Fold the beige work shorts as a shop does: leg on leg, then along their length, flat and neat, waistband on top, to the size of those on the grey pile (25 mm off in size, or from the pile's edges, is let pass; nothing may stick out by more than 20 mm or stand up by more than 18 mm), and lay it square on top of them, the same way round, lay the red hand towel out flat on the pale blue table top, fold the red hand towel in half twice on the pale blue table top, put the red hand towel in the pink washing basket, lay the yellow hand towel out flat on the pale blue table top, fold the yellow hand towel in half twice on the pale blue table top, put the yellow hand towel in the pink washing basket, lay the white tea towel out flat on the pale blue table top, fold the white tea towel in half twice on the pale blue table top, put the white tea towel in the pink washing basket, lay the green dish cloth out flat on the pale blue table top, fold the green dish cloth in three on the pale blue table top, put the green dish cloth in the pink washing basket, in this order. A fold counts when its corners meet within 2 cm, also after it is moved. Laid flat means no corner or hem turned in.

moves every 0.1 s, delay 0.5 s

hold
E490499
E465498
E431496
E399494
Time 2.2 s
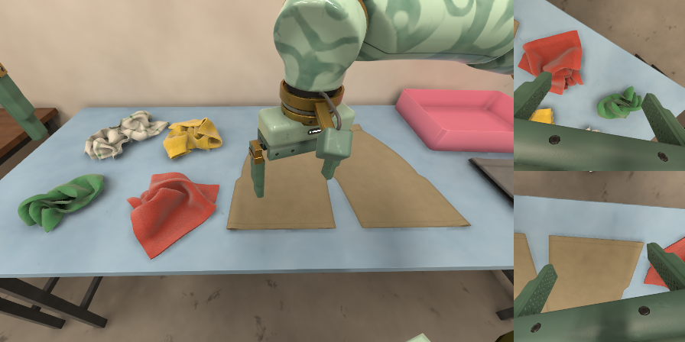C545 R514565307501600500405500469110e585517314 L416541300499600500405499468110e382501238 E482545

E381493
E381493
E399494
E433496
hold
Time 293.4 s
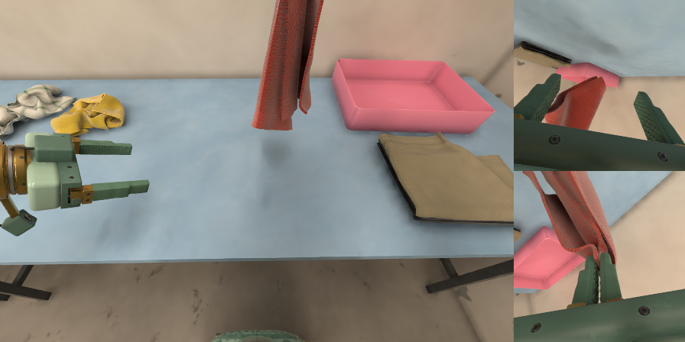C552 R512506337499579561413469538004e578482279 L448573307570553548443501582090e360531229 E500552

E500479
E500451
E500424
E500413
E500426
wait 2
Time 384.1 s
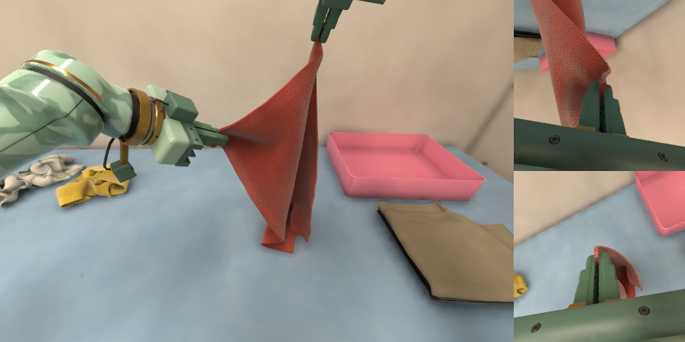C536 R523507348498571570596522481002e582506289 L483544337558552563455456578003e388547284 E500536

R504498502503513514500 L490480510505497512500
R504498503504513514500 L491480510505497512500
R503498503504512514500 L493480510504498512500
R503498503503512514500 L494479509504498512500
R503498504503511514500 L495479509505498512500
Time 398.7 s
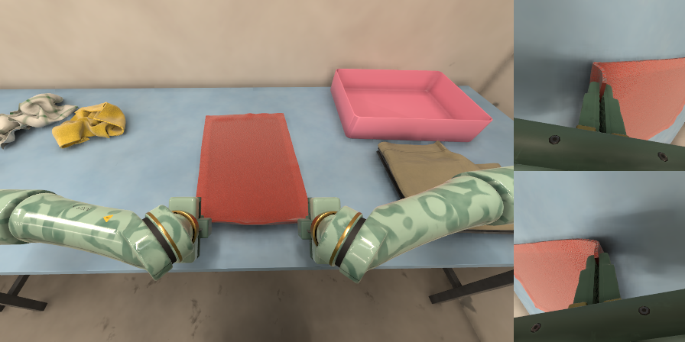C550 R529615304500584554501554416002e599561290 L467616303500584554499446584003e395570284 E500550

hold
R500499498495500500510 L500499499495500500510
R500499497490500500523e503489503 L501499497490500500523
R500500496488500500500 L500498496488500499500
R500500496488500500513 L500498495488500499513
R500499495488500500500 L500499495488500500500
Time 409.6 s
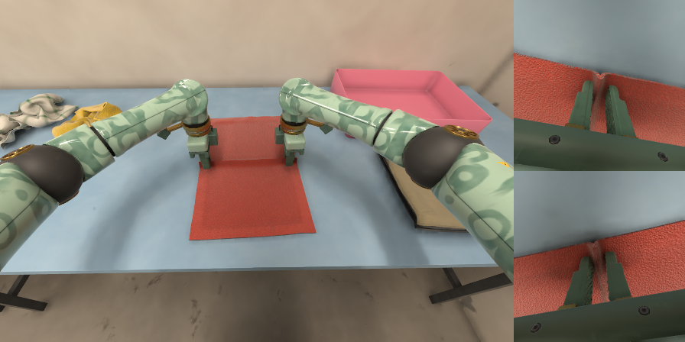C550 R522620360500600502506502400016e566557303 L463621356500600499493501600016e419563299 E500550

hold
hold
R500504500
R500504500499500499497 L499502500500500500497
hold
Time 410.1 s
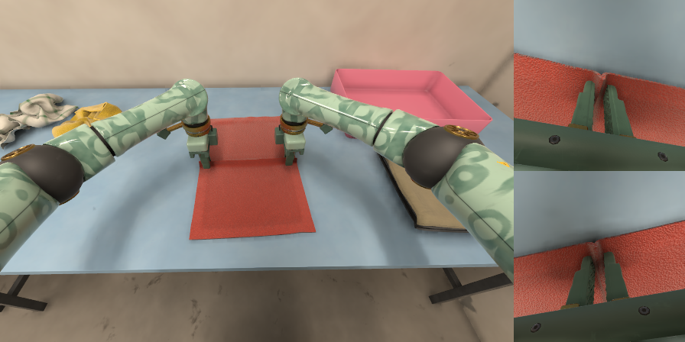C550 R522620360500600502506502400009e566557303 L463621356500600499494501600009e419563299 E500550

L499503500
R500503499
hold
R500503500500500500490 L499503500499500501490
hold
hold
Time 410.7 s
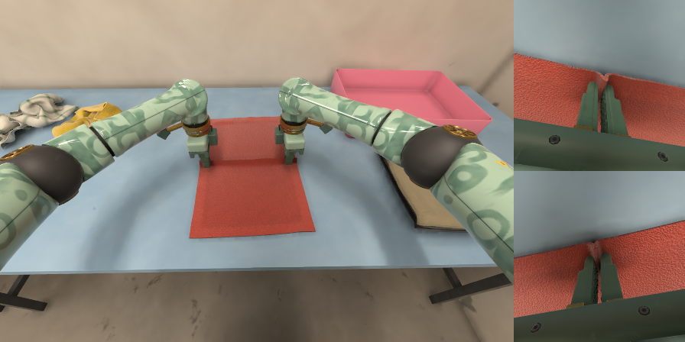C550 R522620360500600501506501400006e565557303 L462621356501600499494501600006e418563299 E500550

R500504499 L499503500500500500500
hold
R500503499
hold
hold
L499502500
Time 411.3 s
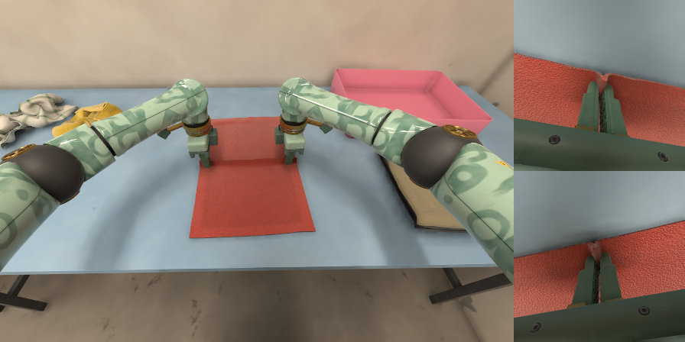C550 R522620360500600501506501400004e566557303 L463621356500600499494501600005e419563299 E500550

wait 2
R500496499501500500500 L499495500501500500500
R500487499 L499486499502499500500
R500475499502500501500 L500474498503499501500
R501466498503499501500 L500466497504500501500
R501463497504499501500 L500462497505500500500
R501464498504500500500 L500463497506500500500
R500463498506501500500 L500463498507500501500
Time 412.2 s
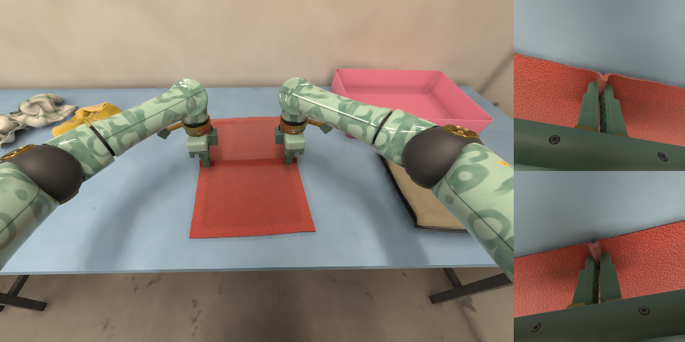C550 R522619360501600502506502400004e567556303 L462620356500600500494500600004e417562298 E500550

R500463497509501500500 L501462498509501501500
R501463495511501501500 L501462497510501501500
R501462495511501501500 L501462496511501501500
R501462495511501501500 L501463496511501501500
R501463493511501500500 L501464496511501500500
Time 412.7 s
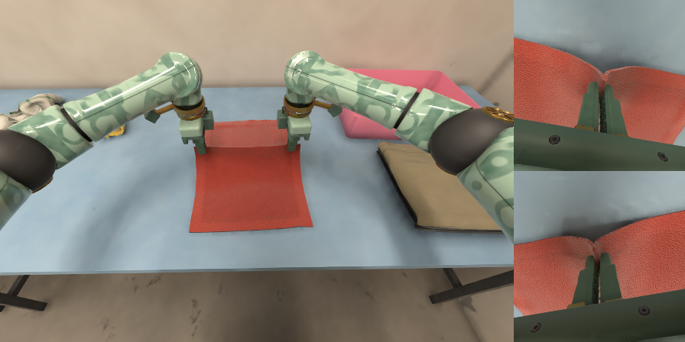C550 R522601359499600509507509401004e575547303 L462602355499600509493491599004e411553298 E500550

R502465491511502500500 L502464496511502500500
R502465490511504500500 L502465495511504500500
R502466488511505500500 L503466495511505500500
R502466486511506500500 L502467495511506500500
R503467483512506500500 L503467495512506500500
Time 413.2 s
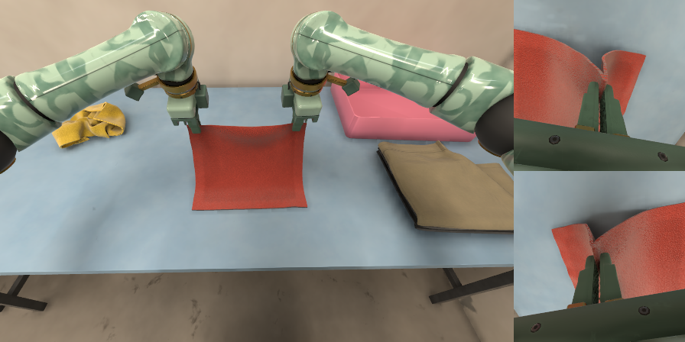C550 R522581356498596528505528404004e584537301 L463582353498596528495472596004e405543297 E500550

R503469481511506500500 L503469494511506500500
R502474483509505499500 L503474495509505500500
R501482487506503499500 L502482496507504500500
R501491493504502500500 L501491498
hold
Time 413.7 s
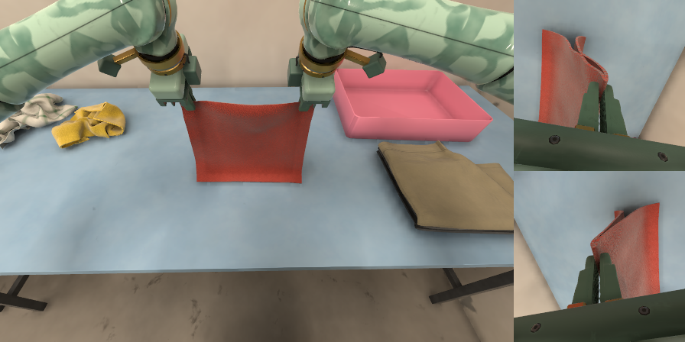C550 R523563350502588547497547412004e590526298 L464564351502589546502454589004e400537295 E500550

L500499500501500500500
hold
hold
hold
hold
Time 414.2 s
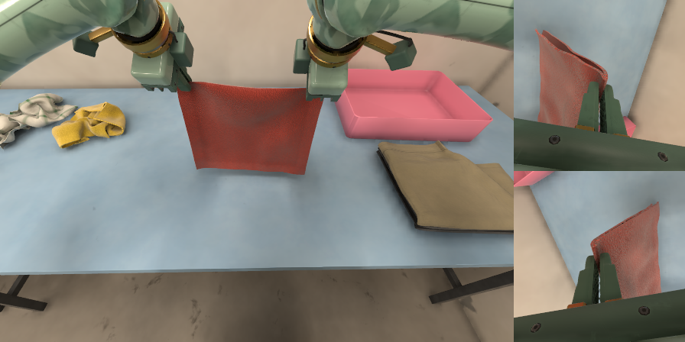C550 R524554343505582557492557418004e591519296 L465555349506582557508443582004e398534294 E500550

hold
hold
hold
B499504495
B496512485
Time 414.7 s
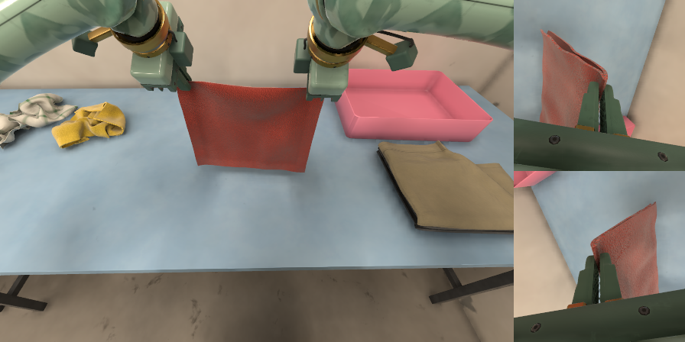C550 R525554343505582557492557418004e591519296 L465554349506582557508443581004e398534294 E500550

B493521474
R498498498 B491530464
B490537456
B489542449
B487547443
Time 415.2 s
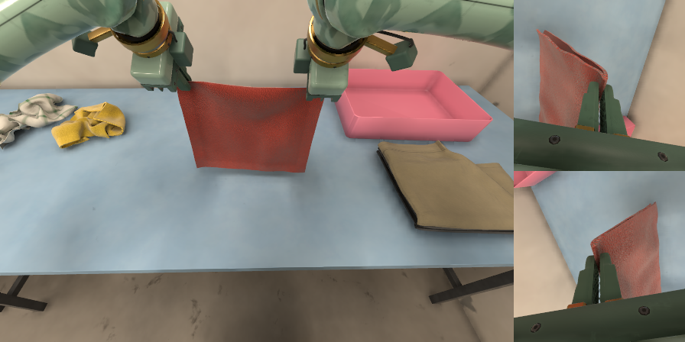C550 R524554343505582557492557418004e591519296 L465554349505582557508443582004e398534294 E500550

B487550439
B486552437
B486551438
B487550440
B488546445
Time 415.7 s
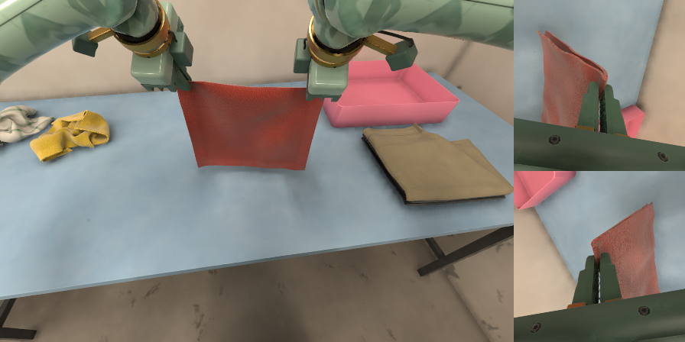C550 R524554343505582557492557419004e590519293 L465554349505582557508443582004e397534295 E500550

B489541450
L501500500 B490535457
B492527467
B494519477
B497510487
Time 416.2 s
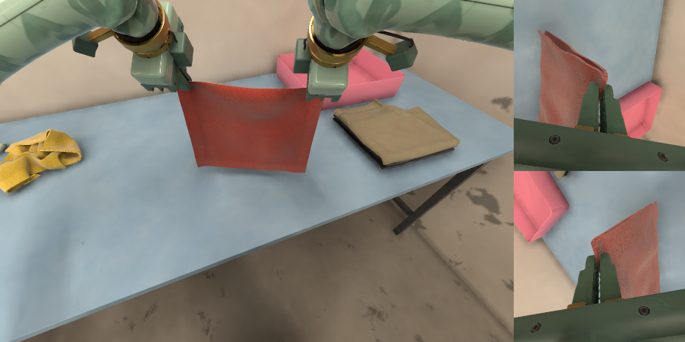C550 R524553343505582557492558419004e591519293 L465554349505582557508442581004e397534295 E500550

hold
hold
hold
hold
hold
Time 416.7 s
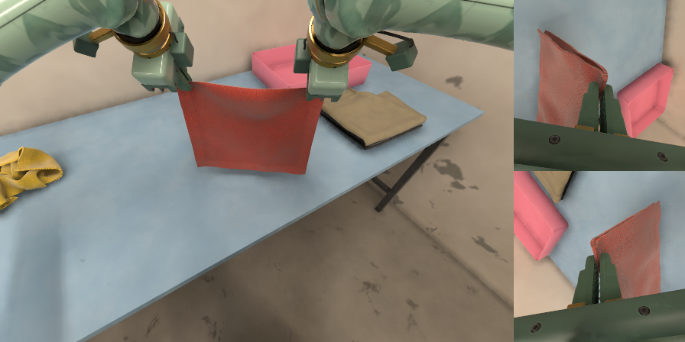C550 R525554343505582557492558419004e591519295 L465555349506582557508442581004e398534294 E500550

hold
hold
hold
R501499499 L501499500
R504499498501503500500 L506499505501503500500
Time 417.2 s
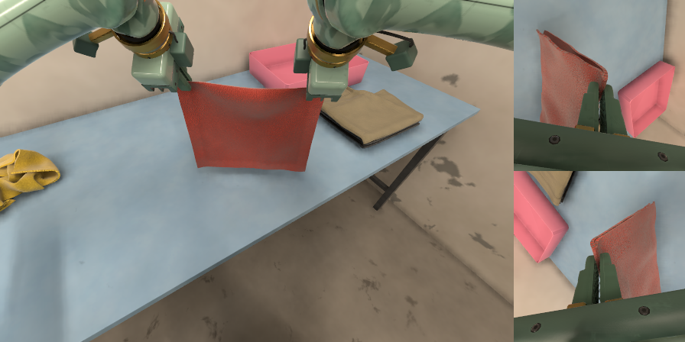C550 R524554343505582557492557419004e591519296 L465555349506582557508442581004e398534294 E500550

R509499498502507499500 L512499512502507500500
R515498497504510499500 L520500519503511499500
R519498496504513499500 L526500524504513498500
R521498495505515498500 L529499525505514498500
R521498495505515498500 L530498525506515498500
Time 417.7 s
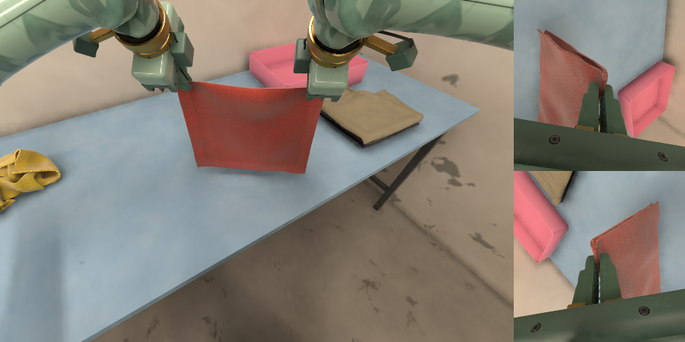C550 R525554343506582557491558419004e592518295 L466554350506582557508442581004e399535294 E500550

R520498495505514498500 L530498524506515498500
R520498496504515498500 L531499522506515498500
R520498496504515498500 L532499521505515498500
R519497495505514498500 L532498520505515498500
R519498495504514498500 L534499518505515498500
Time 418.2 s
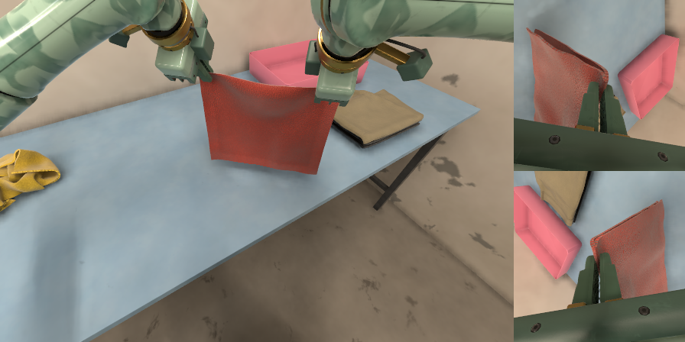C550 R534553341520577560476564426004e593512293 L478554361520578559523438575004e409542299 E500550

R519498496504513498500 L536499517505514497500
R520499496503512497500 L540500518504513497500
R522501496503512497500 L544500518503512497500
R522502496503512497500 L546501517503512497500
R522502496503512498500e501496497 L545501516504512497500
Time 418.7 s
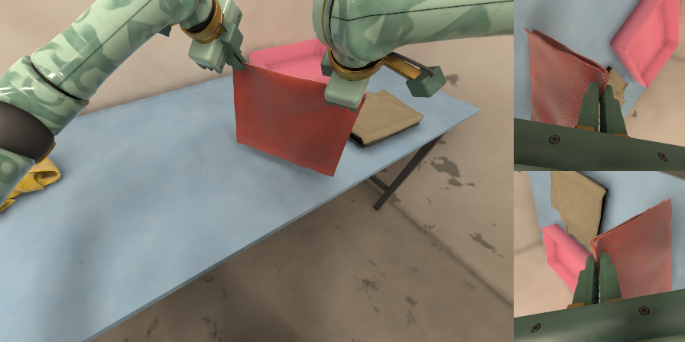C550 R544553339538572558461570440004e592505289 L494554373538572557539431561004e422546303 E500550

R520503496502512498500 L542502515504512496500
R518504497502512497500 L538503513503511496500
R513504497503511497500 L530504509503511497500
R508505496503511498500 L520505504504511497500
R499510494502508498500 L506509498503508498500
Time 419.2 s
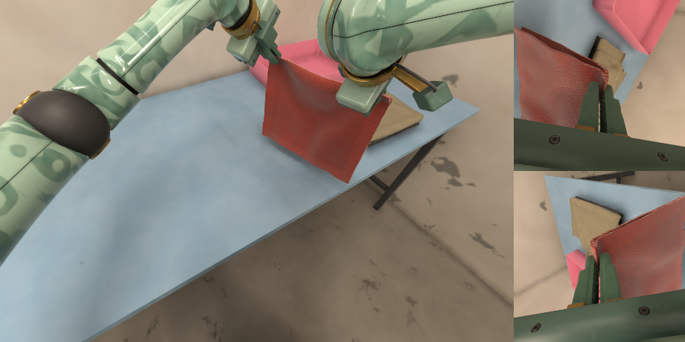C550 R554553338553567552453574452004e592501287 L514555381552568551548427549004e439544305 E500550

R489514492 L492514494
R479519488500501500500 L480520489
R473522484 L473522484500501500500
R471522482499500502500e474504511 L470521481499501502500
R470519481498500504500e477504509 L470519481498501503500
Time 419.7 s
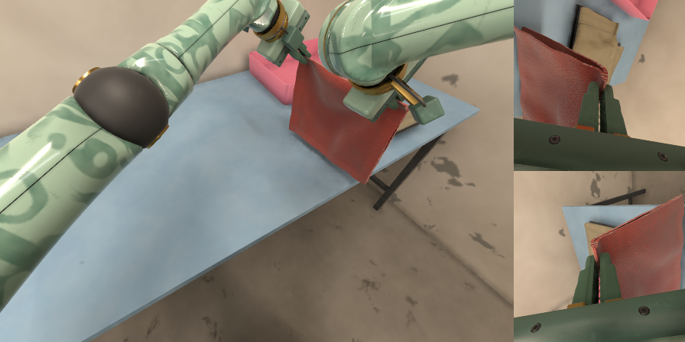C550 R563557336567562541447578467004e587498288 L532558388567562541553422533004e461537301 E500550

R471518482498500505500e477505508 L471518481498501504500
R472519483498500504500e477506508 L472518482497501504500
R474521484498500504500 L473521484497500504500
R476523485498500504500 L475523485497500504500
R477526485498500504500 L477525485498501504500
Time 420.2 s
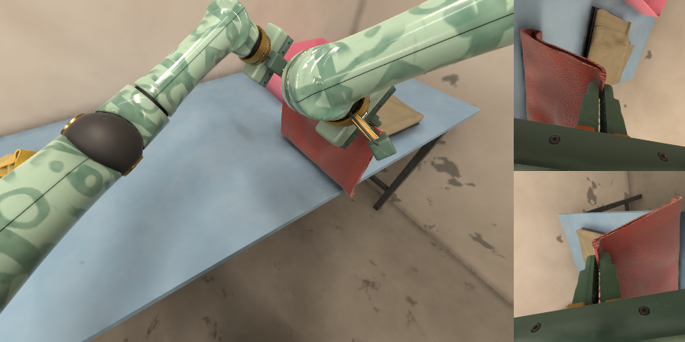C550 R552566330567562540447578468004e577498292 L522567381567563541554422532004e444554303 E500550

R477527486498500504500 L478526486498501504500
R478527486498500505500e484519509 L478528487498500504500
R478527486498500505500e485522509 L478527486497500504500e478510490
R477527486497500504500 L477526485497500504500
R476525485497500504500 L476525485497501504500
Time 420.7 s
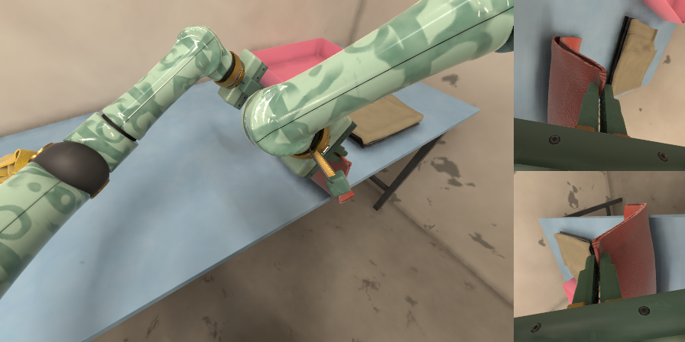C550 R538577321563568537441573465004e565502296 L507579373562569538559427535004e427564300 E500550

R475524484498500505500 L475524485497501504500
R475524485498500505500 L475523485498500504500
R475523485498500505500 L475523484498500505500
R474522484497500505500 L474522484497500505500
R473521483497499505500e483522501 L473521484497500504500
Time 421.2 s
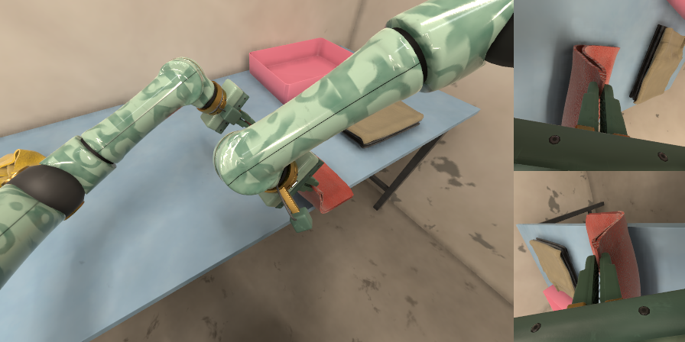C550 R525593313558574534436567462004e551514301 L494594364557574535564433538004e413571293 E500550

R473521483498499504500 L473521483497500504500
R473521483498500504500 L473520483498500504500
R473519483498500504500 L473519483498501504500
R477515486498500504500 L477515486498501504500
R483511489498500504500e493518499 L483511489498500503500
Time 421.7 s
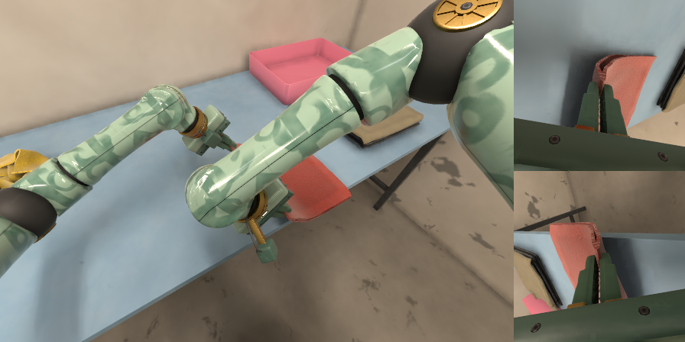C550 R511606305552580530431560459004e540524302 L480607356551580531569440541004e403576286 E500550

R491506494e499515501 L491506493
R497502498 L497502497499500501500
hold
hold
hold
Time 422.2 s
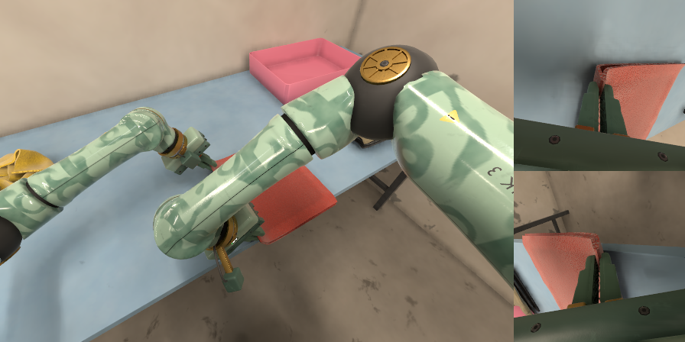C550 R498616297547584528428554457004e531533300 L467617349546584528573446543004e394577278 E500550

R499499498497500504510 L499499499497500504510
R498499497495500509522 L497498499495500508522
R498499498494500511500 L497497499494500511500
R497499497494500510513 L497498498493500511513
R496499497494500510500 L497498497494500510500
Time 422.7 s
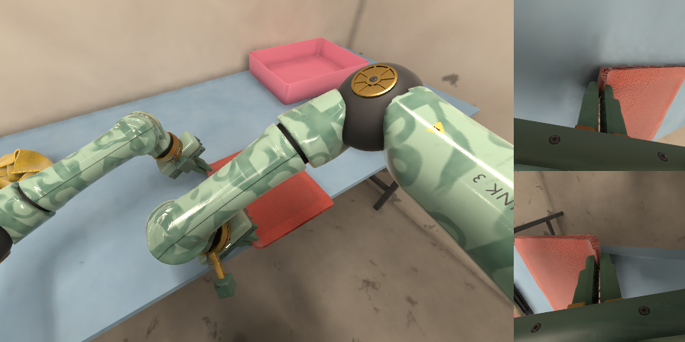C550 R496616296546585527427553457004e531535300 L465618347545585527573447543004e393577278 E500550

R496500497494500510513 L496499497494500509513
R496500496494500509500 L496499497494500509500
R495500496495500509513 L496499496495500509513
R495500496495500509500 L494499496495500510500
R495500496495500509500 L495499496495500509500
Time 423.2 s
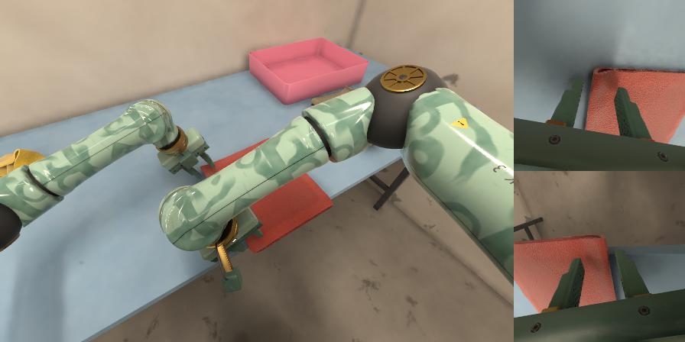C550 R494616295530594518420535452039e542537303 L464617347530594518580465548039e397572284 E500550

L497499498496500505500
R499500499499500502500
hold
hold
R501488500500498500500e502495500 L497488497501499500500
